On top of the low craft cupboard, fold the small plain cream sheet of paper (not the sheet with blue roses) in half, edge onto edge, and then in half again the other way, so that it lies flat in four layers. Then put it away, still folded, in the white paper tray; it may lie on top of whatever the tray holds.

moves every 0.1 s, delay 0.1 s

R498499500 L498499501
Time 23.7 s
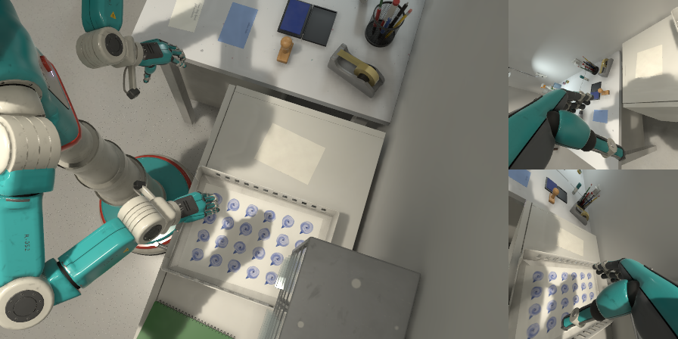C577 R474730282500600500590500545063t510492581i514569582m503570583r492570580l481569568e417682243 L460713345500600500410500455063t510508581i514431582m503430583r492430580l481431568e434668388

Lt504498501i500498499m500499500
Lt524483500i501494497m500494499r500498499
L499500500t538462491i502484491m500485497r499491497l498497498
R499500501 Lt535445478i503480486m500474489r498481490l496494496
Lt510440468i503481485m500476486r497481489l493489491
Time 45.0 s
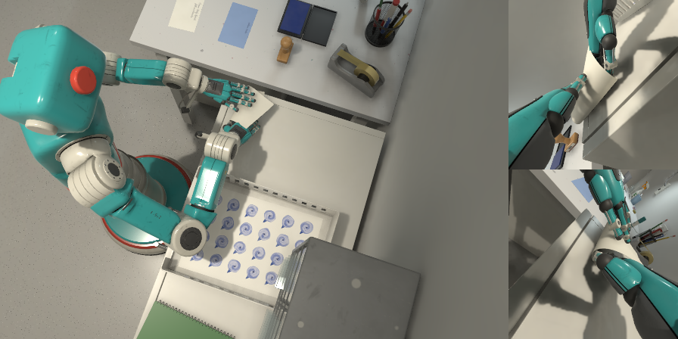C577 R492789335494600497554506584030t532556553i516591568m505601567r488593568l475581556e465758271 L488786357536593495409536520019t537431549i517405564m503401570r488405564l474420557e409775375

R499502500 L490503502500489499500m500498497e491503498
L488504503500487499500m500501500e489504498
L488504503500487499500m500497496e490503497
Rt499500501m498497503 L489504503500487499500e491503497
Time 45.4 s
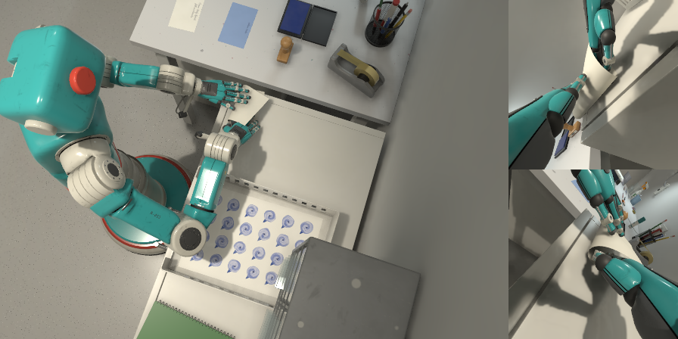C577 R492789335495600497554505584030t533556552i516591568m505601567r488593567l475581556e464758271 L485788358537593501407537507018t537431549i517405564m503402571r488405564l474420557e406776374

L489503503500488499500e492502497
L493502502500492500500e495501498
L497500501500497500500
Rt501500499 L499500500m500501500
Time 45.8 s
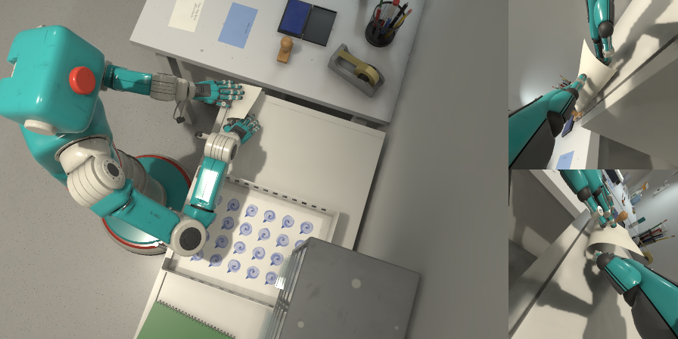C577 R492789335495600497554505584030t532556553i516591568m505601567r488593567l475581556e464758271 L481789359537593506408538494019t537431549i517405564m503401570r488405564l474419557e402777373

hold
Lm500498497
Lm500496495
hold
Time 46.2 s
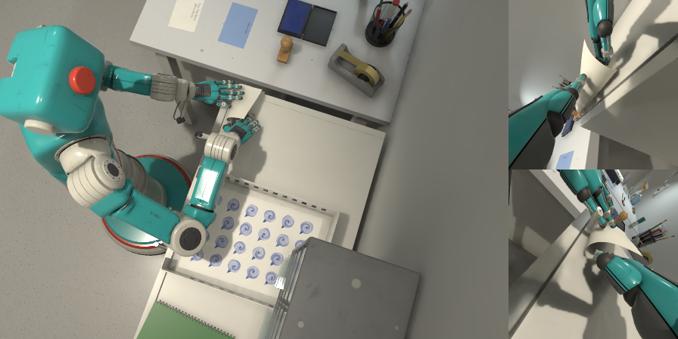C577 R492789335495600497554505584030t533556552i516591568m505601567r488593567l475581556e464758271 L481789359537593506408538494018t537431549i517405564m503402571r488405564l474419557e402777373

hold
Lm500501500
R498501500
R498497500
R497493498 Lm500497496
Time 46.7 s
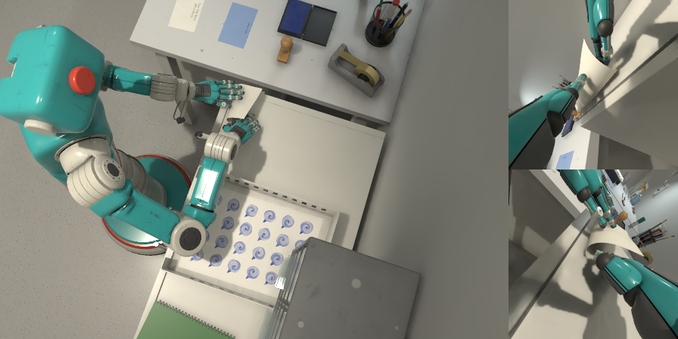C577 R492789335495600497554505584030t533556552i516591568m504601567r488593567l475581556e464758271 L481789359537593506408538494018t537431549i517405564m503402571r488405564l474419557e402777373

R493489491 Lm500496495
R488486484t499500501 Lm500496494
R486486482 Lm500497497
R486486482 Lm500501500
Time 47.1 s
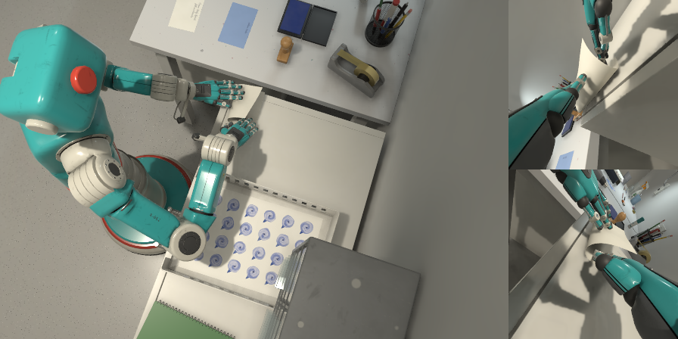C577 R490785331494600496554506584028t533556552i517590569m503599570r489593568l475581556e464756267 L482789359537593506408538494019t537431549i517405564m503400569r488405564l474419557e402777373

R486485482t499500501 Lm501500500
R487485481 L499501501m500499499
R487486481 L499505501500500499500
R487487483 L499509500500500498500
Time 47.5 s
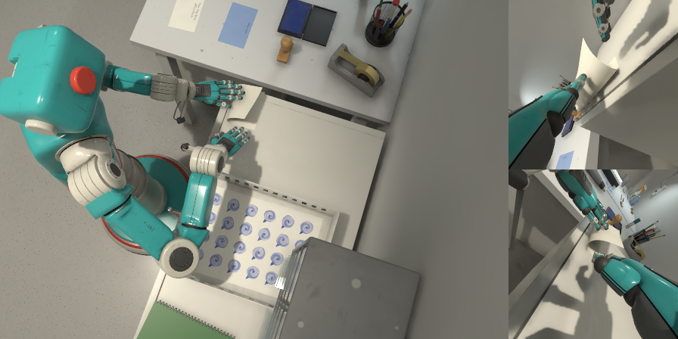C577 R485779323494600496554506584028t532556553i517590570m503599570r489593568l475581556e462749259 L481789359537593506408538494019t537431549i517405563m503399568r488405564l474419557e402777373

R491492490 L499507500
Li501501500
Rt499500501
hold
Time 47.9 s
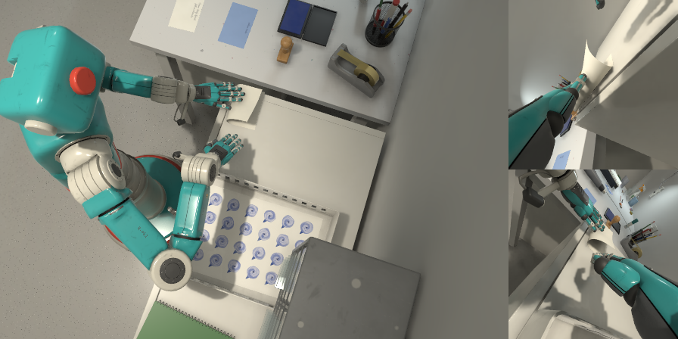C577 R481776318494600496554507584028t531556553i517590570m503599570r489593568l475581556e460743253 L482792359539592506408539494020t537431549i517405563m503398567r488405564l474419557e401777372

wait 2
Rt500500499 Li500501501
Li499501502
Rt501500499
R499499501
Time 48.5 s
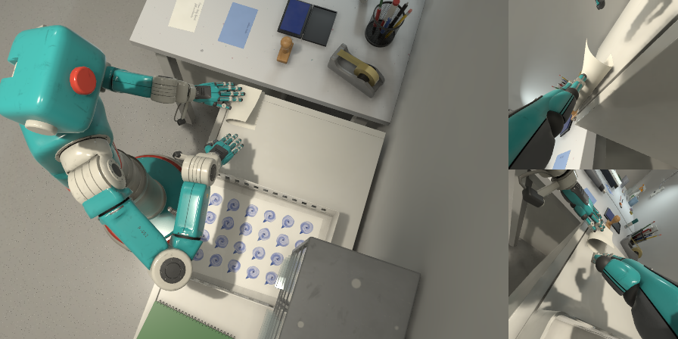C577 R482776319494600496554507584028t530556554i517590570m503599570r489593568l475581556e460743253 L482792359539592506408539494020t537431549i518405563m503398567r488405564l474419557e401777372

hold
hold
hold
L499502500500500499500
L499504499500499499500e501500502
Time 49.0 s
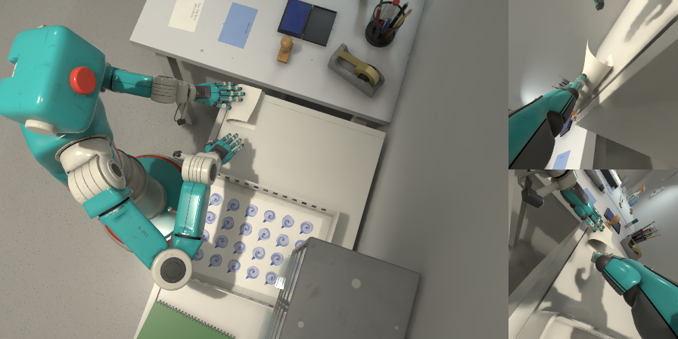C577 R482776319494600496554507584028t531556553i517590570m503599570r489593568l475581556e460744254 L482792359539592506408539494020t537431549i517405564m503398567r488405564l474419557e401777372

L499505499500498499500e502500503
L499504500500498499500e502499503
L499502500
hold
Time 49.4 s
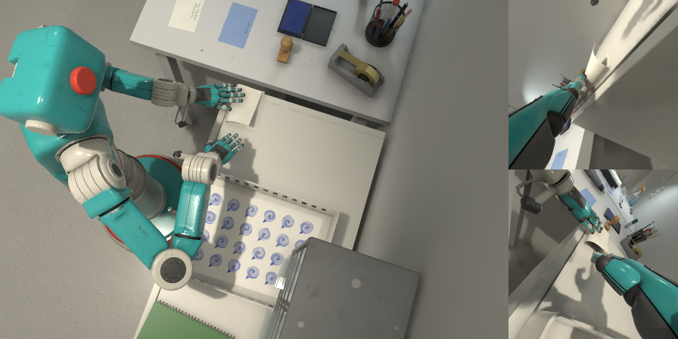C577 R482776319494600496554507584028t531556553i517590570m503599570r489593568l475581556e460744254 L482794359540591507409541492019t537431549i517406564m503398567r488404564l474419557e401777373

R499500500
L499500500
hold
L499500500500498500500t500500501
L500500499500495500500e503501495
L500501498500495499500i501500500e504501496
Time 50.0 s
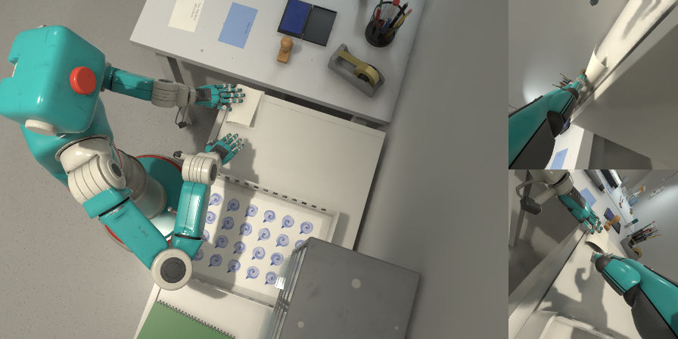C577 R482776319494600496554507584028t531556553i517590570m503599570r489593568l475581556e460744254 L482794358540591507409541491019t537431549i517406564m503398567r488404564l474419557e401777373

L500503499t499500500
L500503500r500500501e503499502
L502502499e505498502
L503502499500500499500i499500500
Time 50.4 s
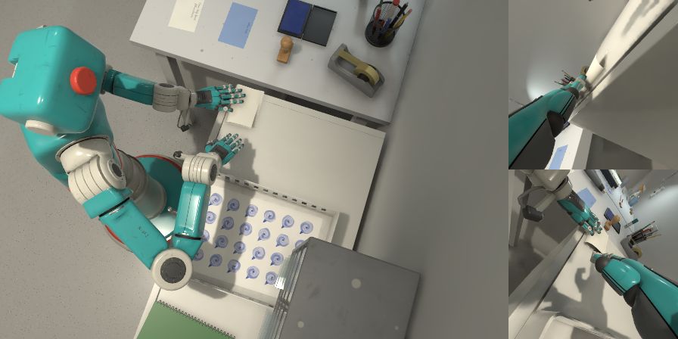C577 R482776319494600496554507584028t531556553i517590570m503599570r489593568l475581556e460744254 L482795358541591509410541487019t536431549i518405564m503398567r488404563l474419557e402777372

L503503499i499500500
L502504500500500499500t501501501
L502504500500500499500
L501505500
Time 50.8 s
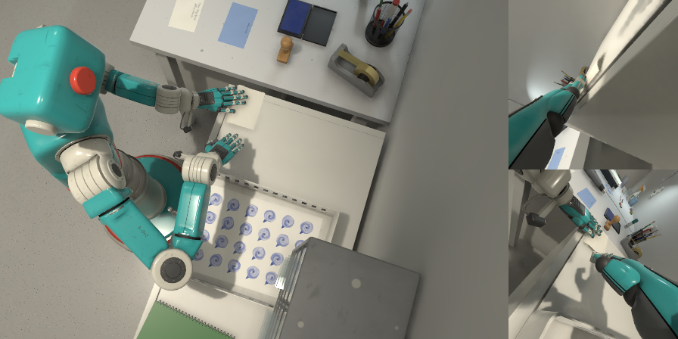C577 R482776319494600496554507584028t531556553i517590570m503599570r489593568l475581556e460744254 L484796357541591509410542487020t536431549i517405564m503398567r488404564l474419557e403777372

L500506500r500501500
L499505500
L498504501500500501500
Lt501501502i501502502
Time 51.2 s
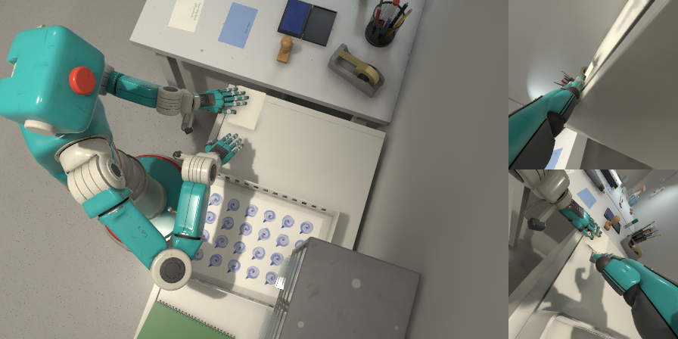C577 R482776319494600496554507584028t531556553i517590570m503599570r489593568l475581556e460744254 L485798357543590509411544487020t536431548i517404562m502397566r488404563l474419557e403777371

Rt499500501 Lm501502501
Lt500501503m501502502l499499498
L499502500500499502500t501502502i501503503r500502502
L498500498500496506500t502502502i501503504m501503502l499499498
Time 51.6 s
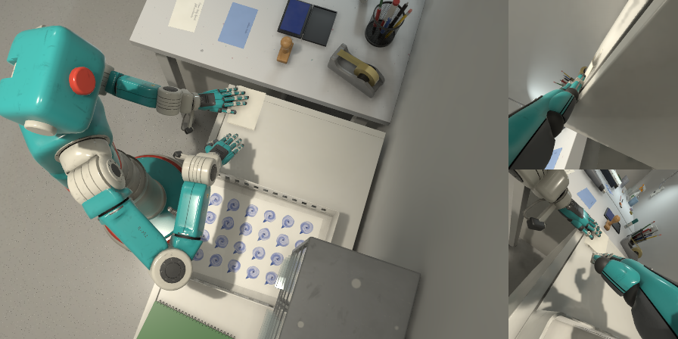C577 R482776319494600496554507584028t531556554i517590570m503599570r489593568l475581556e460744254 L485798357543590509411544487020t536430548i517404562m503397565r488404563l474419557e403777371

L497498496499492509500t501502502m501503503r500502503
Rt501500499 L497497495499490509500t501502503i500504505m500503503l500499499e512499491
L498498495499490508500m500504505e513498494
L498498495499490507500r500503504e512498492
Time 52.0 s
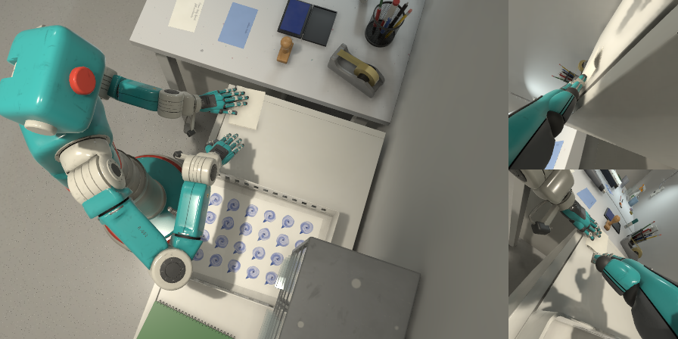C577 R482776319494600496554507584028t530556554i517590570m503599570r489593568l475581556e460744254 L484797356534593511409536478021t536432550i518404562m503397565r489404563l474419557e406777368

L498499495499490506500i500505505l500499499
L499500495499490505500t501500500m500504505
L499500495499490504500t501500499i500505505e510498491
L499501495499490503500m500505506e512496496
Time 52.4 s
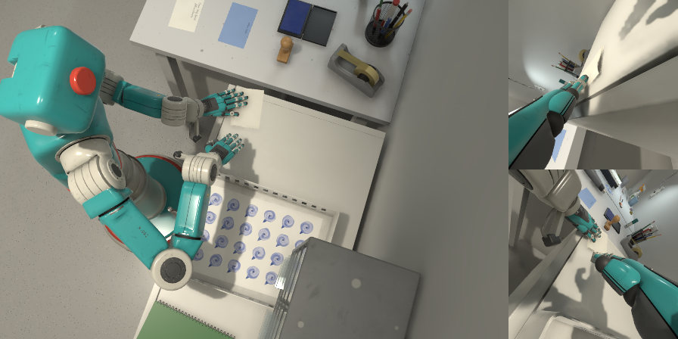C577 R482776319494600496554507584028t531556553i517590570m503599570r489593568l475581556e460744254 L484796354526595514411530465022t537433551i518404563m503398565r488404564l474418555e409776364

L499500496499491503500i500505506m499505506r500503503e513495499
L498495498499494502500t500499499e511496502
L497490499m499506506e508497503
L496488500t499499499
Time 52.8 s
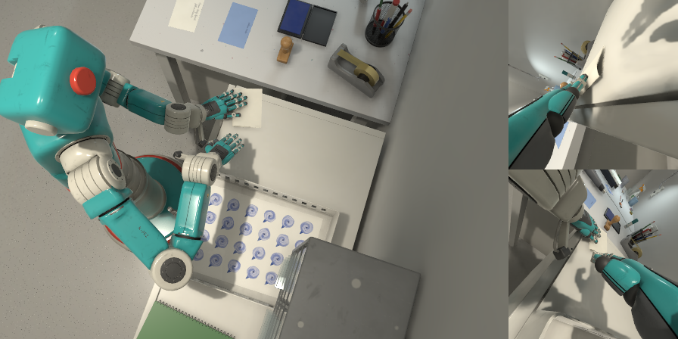C577 R482776319494600496554507584028t531556553i517590570m503599570r489593568l475581556e460744254 L484794352522596517415527454020t538432550i518406565m503399568r489405566l474418555e414775363

L494487500500500501500i500499499m500500499r500499499
L493484500i500497497m500496497r500498498
L493482501500501500500
L494487509500508500500i500498497m500497497
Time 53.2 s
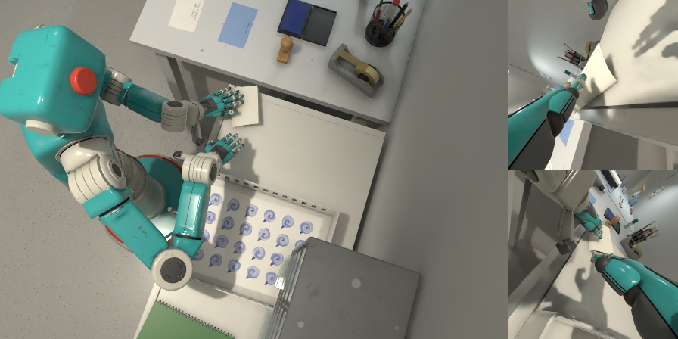C577 R482776319494600496554507584028t531556553i517590570m503599570r489593568l475581556e460744254 L482789352521596516415526454017t537431549i518408567m503401570r488406566l474418555e414775364

L494494517500515500500i500498498r500499499
L494497521500518500500
L494498522500519500500
L495498521500520500500
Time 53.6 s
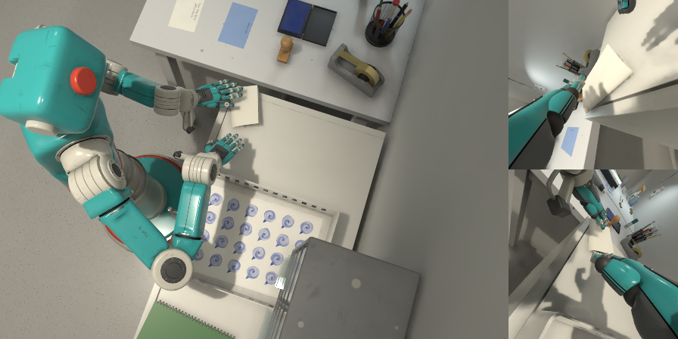C577 R482776319494600496554507584028t531556553i517590570m503599570r489593568l475581556e460744254 L480786357523596513408526469020t537431549i518405564m503399567r488404564l474418555e411775372

L495498521500520500500i500500499
L495498521500519500500
Rt499500501 L495498520500517500500
L497498513499511500500i500499499
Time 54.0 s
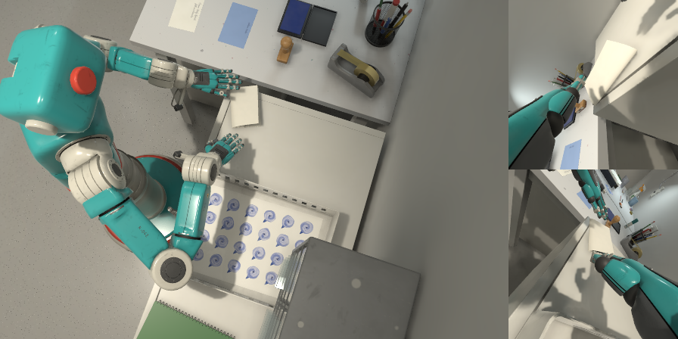C577 R482776319494600496554507584028t531556553i517590570m503599570r489593568l475581556e460744254 L479785366526596506404526496019t537431549i518405564m503398567r488404564l474418555e405771385

Li500499499
L499499501500501500500
Li500499498
hold
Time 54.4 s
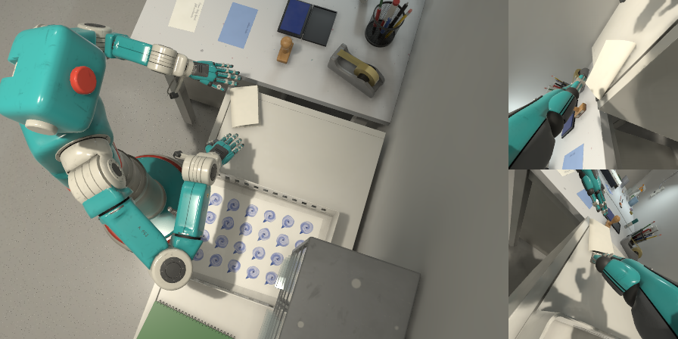C577 R482776319494600496554507584028t531556554i517590570m503599570r489593568l475581556e460744254 L478785369526596503404526506020t537431549i518405564m503398567r488404564l474418555e404769390

R498500504500504499500
R497502510501511498500t500500499 Li500499499
R497503516502516497500 Li500499499
R497504518503519496500
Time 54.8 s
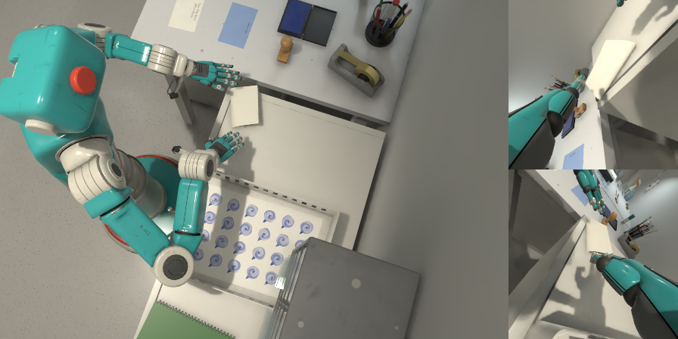C577 R481777321495600497562505578028t530556554i517590570m503599570r489593568l475581556e460746255 L478785369526597503404526506019t537431549i518405564m503398567r488404564l474418555e404769390

R496504518503519496500 Li500499499
R496504517502519496500
R497503518502518496500
R497503518503518496500t500500501
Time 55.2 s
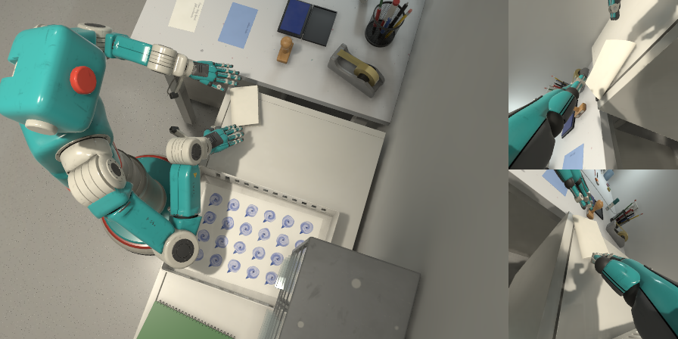C577 R481779329501600502581499559028t530556553i517590570m503599570r489592568l475581556e461757265 L478785369526597503404526506020t537431549i518404563m503398567r488404564l474418555e404769390

R497503518503519496500
R497504517502519496500t501500500
R497504517502519496500
R497504518502518496500t501500499
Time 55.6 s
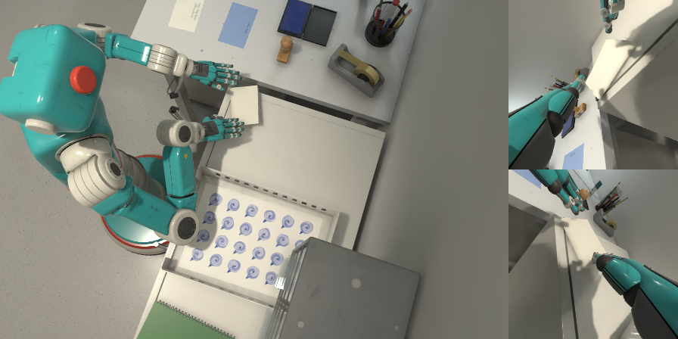C577 R480780336507600504593492535028t531556554i517590570m503599570r489592568l475581556e459766277 L478785369526597503404526506020t537431549i518404563m503398567r488404564l474418555e404769390

R496504518503518497500
R496504517503518497500
R499507513502515497500
R505513507
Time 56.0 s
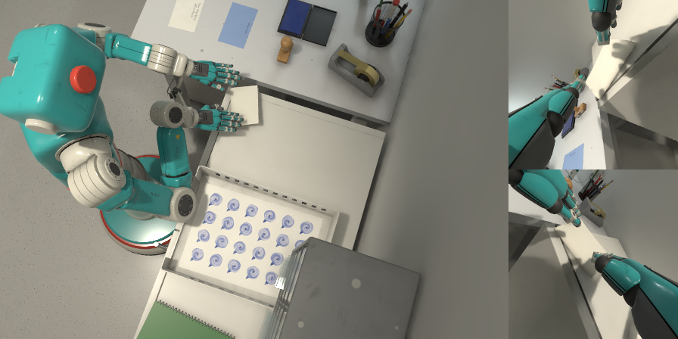C577 R479782344512599506599487509028t532556553i517590570m503599570r489592568l475581556e456771290 L478785369526597503404526506020t537431549i518404563m503398567r488404564l474418555e404769390

R508517502t499500501e501499497
R508517499
R506514499
R503510499
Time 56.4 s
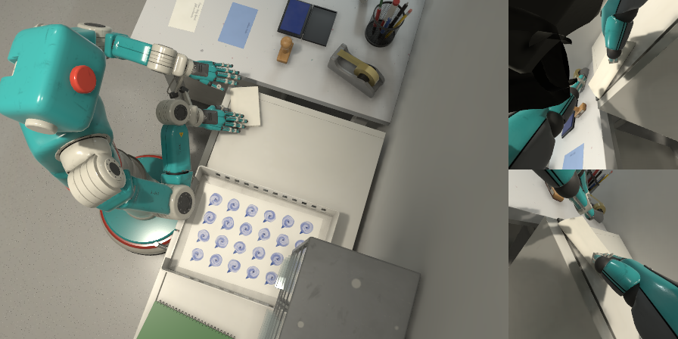C577 R482789345514599506599486505028t531556554i517590570m503599570r489592568l475581556e456771291 L478785369526597503404526506020t537431549i518404563m503398567r488404564l474418555e404769390

R501507499
R500507499
R500505498500497500500
R500503497500490500500
